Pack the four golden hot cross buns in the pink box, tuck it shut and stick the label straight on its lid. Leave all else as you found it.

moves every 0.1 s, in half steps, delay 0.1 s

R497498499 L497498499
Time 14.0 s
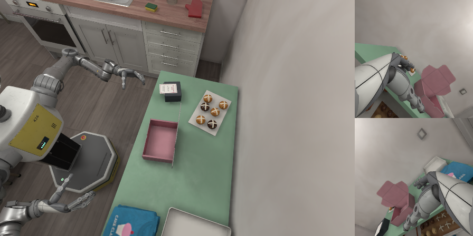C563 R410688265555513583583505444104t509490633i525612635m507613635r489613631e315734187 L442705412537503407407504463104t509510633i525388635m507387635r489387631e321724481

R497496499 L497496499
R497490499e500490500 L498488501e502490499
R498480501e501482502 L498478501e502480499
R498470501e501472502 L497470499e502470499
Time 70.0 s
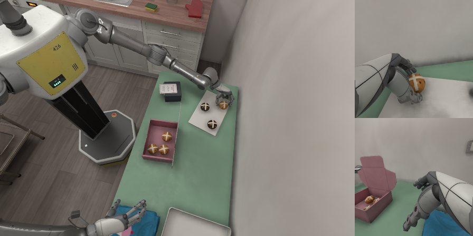C563 R461697249531571564594469489104t509490633i525612635m506613635r489613631e345639242 L590733399510589455401510497062t512489634i526409636m507412635r489457571e476680450

Lt501496500i500505500m500505500
L498498501t501496500i500505500m500501500
Lt500501500i500505500
Li500505500
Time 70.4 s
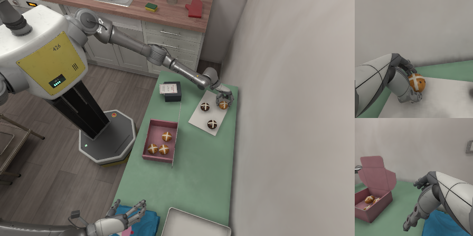C563 R461697250531571564594469488104t509490633i525612635m506613635r489613631e345639242 L591733399510589455401510497055t513486634i526415636m507414636r489457571e476680449

Lt500498500i500501500m500501500
Lt501492499i499502499m500503499r500500498
Lr500500497
Lm500503500r500500497
L495496503t500494500i500504500m500504500r500500497
Lt500495500r500500497
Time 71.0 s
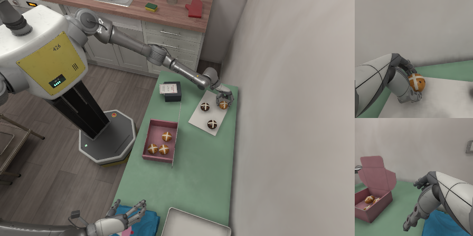C563 R461697250531571564594469488104t509490633i525612635m506613635r489613631e345639242 L591733399510589455401510497053t513485633i525416635m507415635r489457568e476680449

Lt500495500r500499497
hold
hold
L498470504t500494500i500502500m500502499r500499499
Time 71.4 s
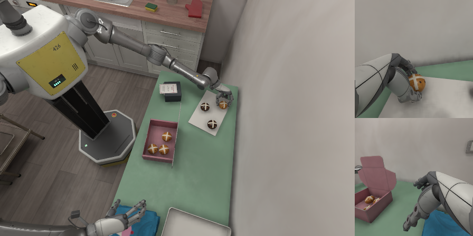C563 R461697250531571564594469488104t509490633i525612635m506613635r489613631e345639242 L590733399510589455401510497051t513485634i526418635m507417636r489456565e476681450

L495442507
L485418511500502500500t500493500i500503500m500504499
L470416508500504500500t500494499e498488552
L441430502499508498500t500494499e483500567
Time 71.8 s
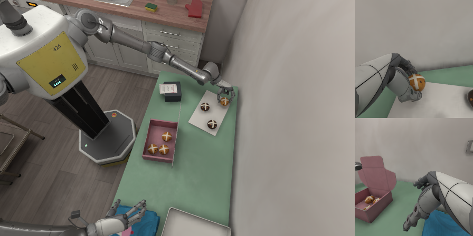C563 R461697250531571564594469489104t509490633i525612635m506613635r489613631e345639242 L589721400510589455401510498050t513483634i526418636m507417635r489455564e476680455

L414450495499514498500t500494499e469514571
L396468488500518500500t500494499e460522567
L390478485500518500500t499494500e459520561
L388482482500518500500t499495500e459518556
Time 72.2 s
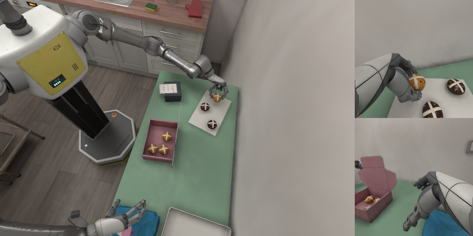C563 R461697250531571564594469489104t509490633i525612635m506613635r489613631e345639242 L571711399507589455401512507049t513483634i526419636m507417635r489455564e469682471

L389482483499518498500t499495500e459514554
L387484484499518498500t499495499
L387484484500518500500t499495499
L387482484500520500500t499495499
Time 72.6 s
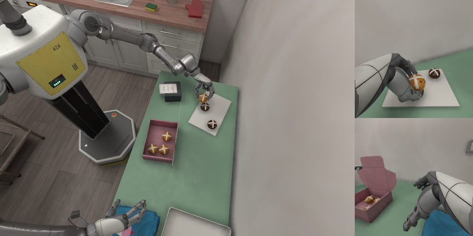C563 R461697250531571564594469489104t509490633i525612635m506613635r489613631e345639242 L548708395504589455403514518048t513483634i526419636m507418635r489455564e460686483

L389482483500520500500t499495500
L388482482500520500500t499495500
L388484482500518500500t499494499i500504499m500504499
L389484479500518500500t499493499
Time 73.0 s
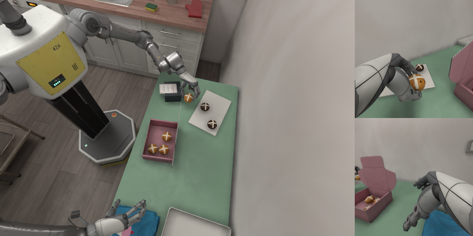C563 R461697250531571564594469489104t509490633i525612635m506613635r489613631e345639242 L525704391500589455406515531048t513483634i526419636m507418635r489455564e452687491

L390486474500520500500t499493499
L394490464500522500500t499493500i499502500m500503500
L399494452500522500500t499493499
L409500435500522500500t499494499
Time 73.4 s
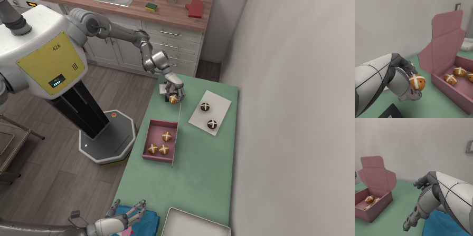C563 R461697250531571564594469489104t509490633i525612635m506613635r489613631e345639242 L502702385495589456411516543047t513482634i526420635m507418635r489455564e446689495

L422508421502522499500t499494499m500504499
L440516408501522497500t498494499i500503499
L456518401499520498500t498494499
L469522398499518498500t498494499
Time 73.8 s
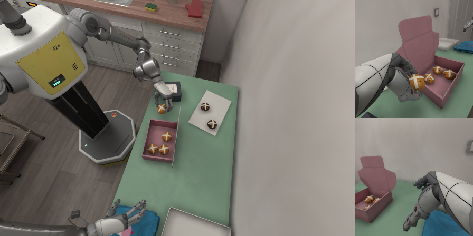C563 R461697249531571564594469488104t509490633i525612635m506613635r489613631e345639242 L488704367490590458419517556046t513482634i526420635m507419635r489455564e448696485

L477526396501518497500t498494499
L480526398499518498500t498494499i500502500e530514411
L483524403499516498500t498494499e525508416
L488518424499512498500t498494499
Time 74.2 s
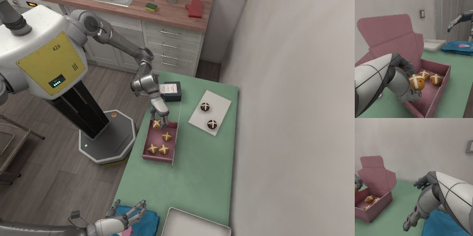C563 R461698249531571564594469488104t509490633i525612635m506613635r489613631e345639242 L483710345485590460427518566046t513482634i526420635m507419635r489455564e454701466

L491512448499508498500t498494499
L495506475t498494500
Lt498494500
L499498503t498494499
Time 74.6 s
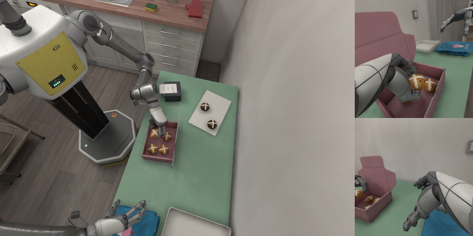C563 R461697249531571564594469488104t509490633i525612635m506613635r489613631e345639242 L481712335484591461431518570046t513482634i526420635m507419635r489455564e456702455

Lt497494499
Lt497494499
Lt497495499
Lt497495499
L502498503t497494499
Lt497494499
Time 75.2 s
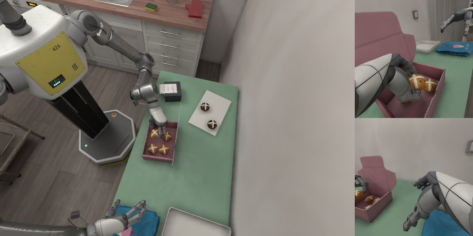C563 R461697249531571564594469488104t509490633i525612635m506613635r489613631e345639242 L481712335484590460431518570046t513482634i526420635m507419635r489455564e456702455

Lt497494499
Lt497494499
Lt497494499
L498512504500502500500t497494499
L499534505t497494499
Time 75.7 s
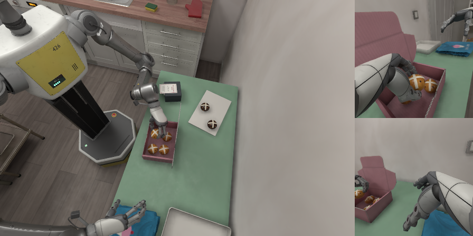C563 R461697249531571564594469488104t509490633i525612635m506613635r489613631e345639242 L482712335484590460431518570046t513482634i526420635m507419635r489455564e456702455

L499552505500502500500t497494499
L498560504t497494499
L498560504500502500500t497494499
L499558503t497494499
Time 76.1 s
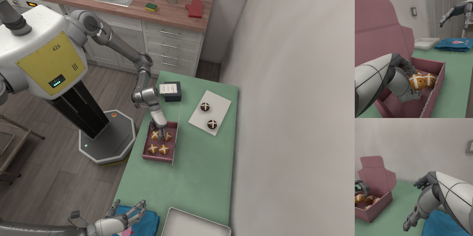C563 R461697249531571564594469488104t509490633i525612635m506613635r489613631e345639242 L482722335484591461432518571046t513482634i526420635m507419635r489455564e452704457

L499550503t497494499
L499540503t497494499
L499524503t497494499
L499508503t497494499
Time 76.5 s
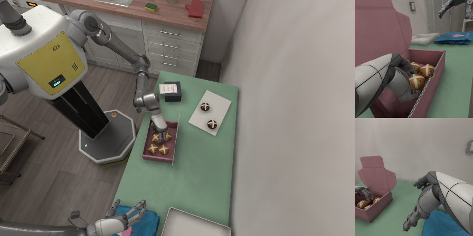C563 R461697249531571564594469488104t509490633i525612635m506613635r489613631e345639242 L481733336483591461432518571046t513482634i526420635m507419635r489455564e448707457

Lt497495499
Lt497495499
Lt497494499
Lt499497500i500501500m500501500
Lt500500501i500499500m500500501
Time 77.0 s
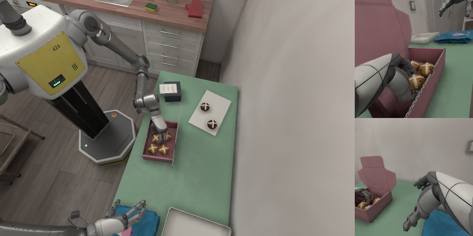C563 R461697249531571564594469488104t509490633i525612635m506613635r489613631e345639242 L481734336483591461432518571046t513482634i526420635m507419635r489455564e447708457

Lt500501500m500499500
Li500499500
Lt500501499i500499500m500499499
Lt500501500i500498500m500499500
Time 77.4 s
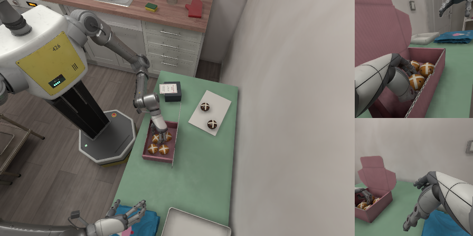C563 R461697249531571564594469488104t509490633i525612635m506613635r489613631e345639242 L481734336483591461432518571049t513483634i526419635m507418636r489455564e447708457

Lt499504500i500495500m500495500
Lt499505500i500493500m500494500r500501503
Lt499503500r500501505
Lt500501500r500501505
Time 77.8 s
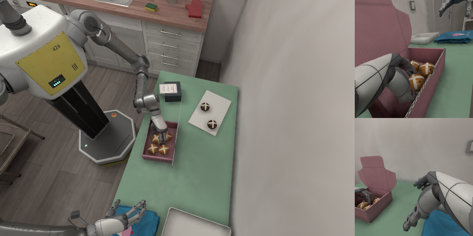C563 R461697249531571564594469488104t509490633i525612635m506613635r489613631e345639242 L481734336483591461432518571057t512487634i526414635m507413635r489455565e447708457

Lr500501504
Lt500499500
hold
Lr500500501
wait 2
R521490516503502505500t500503501i500497501m500497500r500497500 L499474503t501496500i499504500m500504500
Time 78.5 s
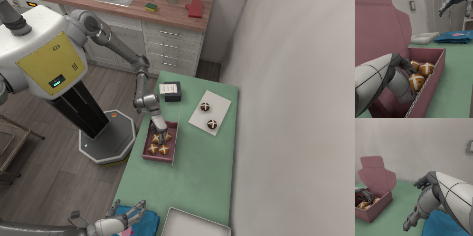C563 R461697249531571564594469488104t509490633i525612635m506613635r489613631e345639242 L481734336483591461432518571060t512487634i526411635m507411635r489457571e447708457

R544480532507502508500t501507501i500493501m500493500r500493500 L499448503500498500500t501493500i499507500m500507500
R567470549510504513500t501509500i500490500m500490500r500490500 L499432503t501495500i500505500m500505500
R579468553512506516500t502510500i500490499m500489500r500490500 L498428504t501496500i500505500m500505500
R586462557512506516500t502509500i500491499m500490500r500490500 L491418508t501497500i500504500m500505500e535476496
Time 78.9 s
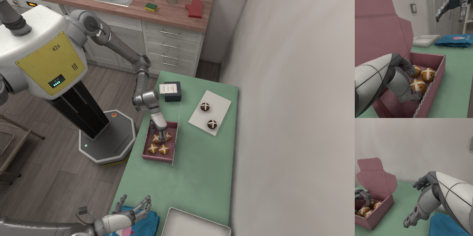C563 R469695255528569567596475486092t510497634i525604636m506606635r489606631e352637243 L481726336484591461431518570049t513482634i525417635m507417635r489457571e450706457

R587462558512508516500t502510500i500491500m500490500r500490500 L485416518499496503500t500497500i500504500e530478504
R585462559512508516500t502510500i500491500m500490500r500489500 L491432549494488506500t500501500i500500501m500501500e503490533
R586464561512508516500t502510500i500490500m500489500r500489500 L504450583488478511500t500496500i500502500m500502499r500500498e475500565
R582468561511506515500t502510500i500490500m500489500r500489500 L516468604485474513500t500500501i500501500m500501500r501500500
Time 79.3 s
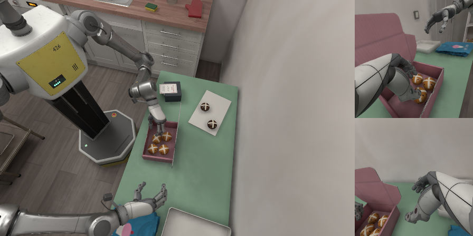C563 R487687266523566572597489479067t512509634i525592635m506592635r489592631e369630247 L480710340484590459428518567042t514479634i526421636m507421635r489457571e454702460

R575476561510506513500t502510500i500490500m500493500r500495500 L522476610485472513500t500499500r500500501
R551496552505504509500t500503500i500495500m500495500r500495500 L526480610485470513500t500499500m500499500r500500501
R523512540t500502500i500496500m500496500r500496500 L527480607486470515500m500499500
R505514520500502500500t500499500i500499500m500499500 L529474599484470516500t500499500
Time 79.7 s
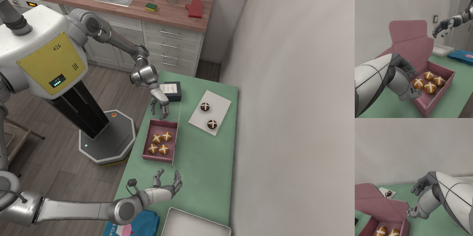C563 R502683279519563576597500476044t514520634i525580635m506581635r489583631e385625254 L484704361485583446415517549040t514478634i526422636m507422635r489457572e443703478

Rt500508499i500495499m500498499 L535470588483470514500
Rt500501500i500499500m500499500 L545466573485468513500
Rt500501500 L555460558485468513500
Ri500502501 L566452534485468513500
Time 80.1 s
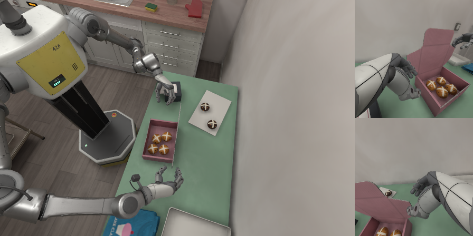C563 R503685281520563576597500475038t514524634i525577635m506579635r489579631e386627255 L492697379490574434405512528040t514477634i526422636m507421635r489457571e433702490

Ri500501500 L577446513485468513500
L579444493485470513500
L572452481486474512500e558498441
L546478471492484507500
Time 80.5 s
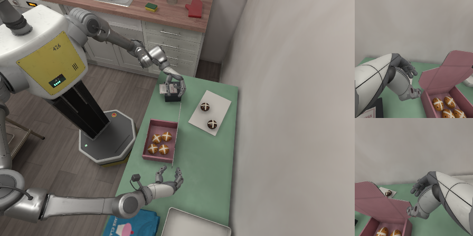C563 R503685281520563575597500475040t514523634i525578635m506578635r489579631e386627255 L508686383498566425400503505040t514477634i526422636m507421635r489457571e439702484

L519504468497492502500
L501512478
hold
hold
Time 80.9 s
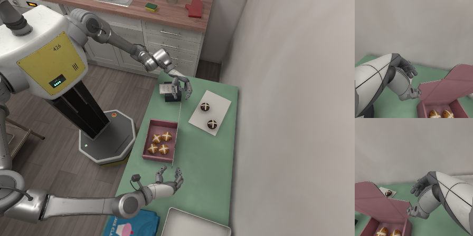C563 R503685281520563576597500475040t514523634i525578635m506578635r489579631e386627254 L514685377502562422400500497040t514477634i526422636m507421635r489457571e444704476

hold
R500504507t500501500i500499500m500498500r500498500 L499504494t500498500i500502500m500502500
R499510514t501504500i500496500m500495500r500495500 L499510487t501495500i500505500m500505500
R501512518m500495500r500495500 L499512482i500505500
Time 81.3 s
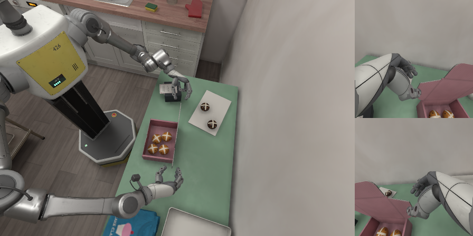C563 R503685282520563575597500475039t514523634i525578635m506578635r489579631e386627255 L514686377502563422400500497039t514477634i526422636m507422635r489457571e443704476

R501512518t501504500i500496500m500495500r500495500 L497510483t501496500i500506500m500505500
R501510518t501503500i500496500m500495500r500495500 L497510483t501496500i500506500m500505500
R500510516t500503500i500496500m500495500r500495500 L497512483i500506500m500505500
R500512516t501503500i500496500m500495500r500495500 L497512483t501496500i500506500m500505500
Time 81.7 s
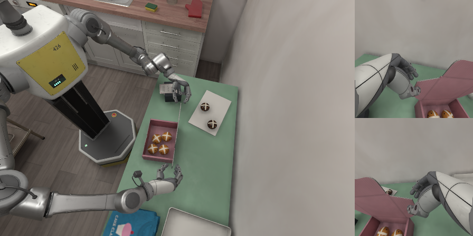C563 R504688285520563576597500475030t515527634i525574635m506572635r489573631e387629255 L514688374502563422400500497028t515472634i526428636m507427635r489457571e443706472

R500512516t501503500i500496500m500495500r500495500 L497512483t501496500i500506500m500505500
R500512516t501504500i500496500m500495500r500495500 L498512485t501496500i500506500m500505500
R502510515i500496500m500495500r500495500 L498510485500502500500t501496500i500506500m500505500
Rt501504500i500496500m500495500r500495500 Lt501496500i500506500m500505500
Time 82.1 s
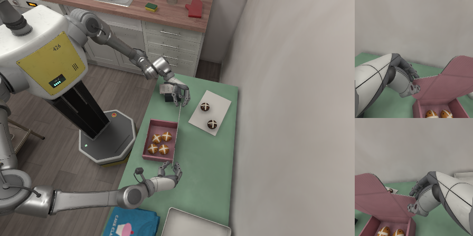C563 R505691288520563576597500475020t515531634i525568635m506566635r489566631e388631256 L514691370502563422400500497016t516467634i526436636m507434635r489457571e442707469

R498500504t501504500i500495500m500495500r500495500 L498500497t501496500i500506499m500505500
Ri500495500m500495500r500495500 Lt501496500m500505500
Rt501504501i500495500m500495500r500494500 Lt501496500i500503500m500505500
Ri500495500 Lt501496500m500504500
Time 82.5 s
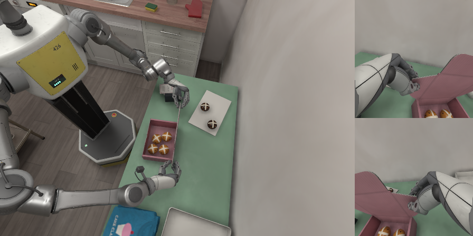C563 R505692290520563575597500475008t516536634i525562635m506558636r489559632e388632256 L514692368501563422400500498003t517462634i526444635m507441635r489457571e443708468

Rt501505500i500495500r500499500 Lt500498499i499501499m500501499
Rt500503499i500499499m500499499r500498499 Lt501493497i499503498m500503497r500500498
Rt501508497i499498498m500497498r500497499 Lt501488495i498505497m499506496r500500497
Rt501513496i499496498m500495498 Lt501487496i498506498r500500497
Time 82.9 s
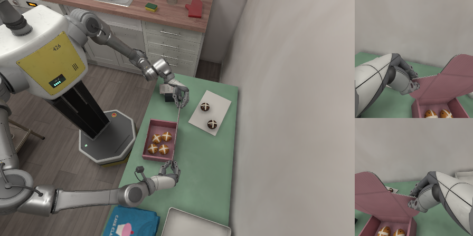C563 R505692289520563576597500475002t516538635i525557635m506556636r489557632e388632256 L514692368501563422400500498000t517460634i525445635m507443635r489457571e443708468

Rt501514495i499495498m500495498 Lt501488496r500500497
Rt501513496r500496498 L497496502t500488496r500500497
Rt501513495i499496498m499494497 Lt500488496r500500497
Rt501513496 Lt500488496r500500497
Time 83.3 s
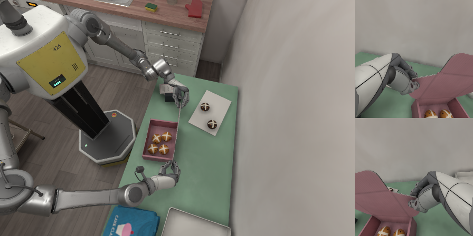C563 R505692290520563575597500475000t517540634i524555634m507555636r489556632e388632256 L514692368501563422400500498000t517459633i525445635m506443635r489457567e442708468

Rt501513496 Lt500488496r500499497
Rt501513496r500497499 Lt500489496r500499497
Rt501514496i500496499 Lt500489496r500499497
R494498501500506500500t501514496 L494496501500494500500t500489496r500499498
R487496501500514500500t501513496 L485496502499486498500t500489496r500499499
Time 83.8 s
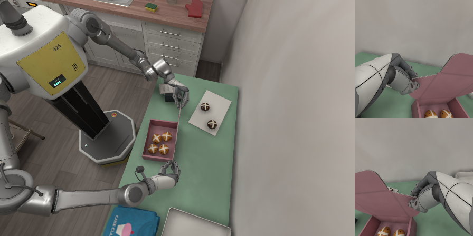C563 R505692290520563576597500475000t517540634i524555634m506555635r489556632e388632256 L514692368501562422400500498000t517459633i525445635m506443635r489455562e442708468

R479498503500522500500t500513495r500496498 L477496500499478498500t499488496r500498499
R472498507500530500500t500513495 L468498497500472500500t499488496
R469498514500534500500t500513495 L466498494500466500500t499489496
R467498519500536500500t500514495 L466500490500464500500t499489496
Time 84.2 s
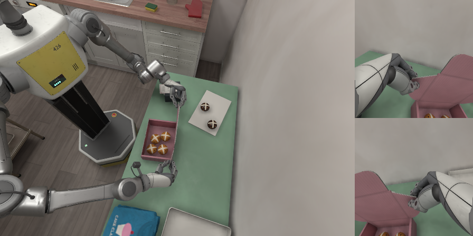C563 R502692290531563572592500461000t517540634i525554634m506555636r488556632e380634252 L511692368513562423401500484000t517459634i525445635m506443635r489453560e437713462

R471498526503536501500t500513496 L467500487500462500500t499489496e466524425
R474500531503538501500t500513496r500497499 L467500480500462500500t499489496e470520420
R477500536502538499500t500513496i499495498 L470500476500462500500t498489496e480512421
R479500540500538500500t500512496i498493497 L471502473501462502500t498490497i499506497e498504432
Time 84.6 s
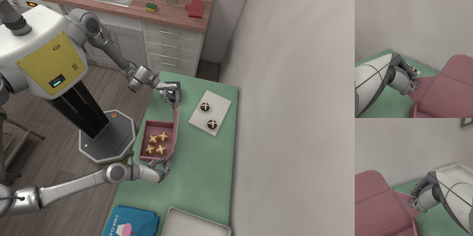C563 R497692292546563563580500440000t517541634i525556634m506555635r488554631e371640249 L506692367531562428408500461000t517458633i525445635m506443635r489453560e429719448

R484502540500536500500t500512496m500496499e509556516 L474500471500462500500t498490497e513494442
R488502539500532500500t500512496m500497499e515562522 L480500470500466500500t498490497e523488448
R491502533502524499500t500512496i499492497e518544519 L486500476500476500500t498490496e523488459
Rt500512496e516520512 L493500488500488500500t498490496i498508497e515494478
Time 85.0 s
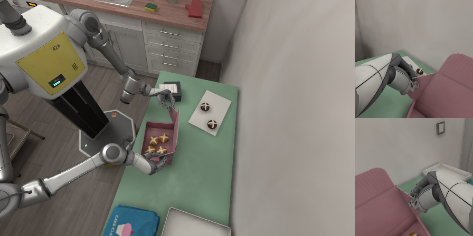C563 R494692297562563547561500421000t517540634i524557635m506554635r488553631e371650251 L501692363549562439422501437000t517458633i525443635m506443634r489453560e429718436

Rt500512496 Lt497490496e508498491
Rt499512496 Lt497489496m500503499
Rt499512496 Lt497489496
R494504513t500506498i499496498m500498499e499510503 L492502493t499495498i499504498m500502499
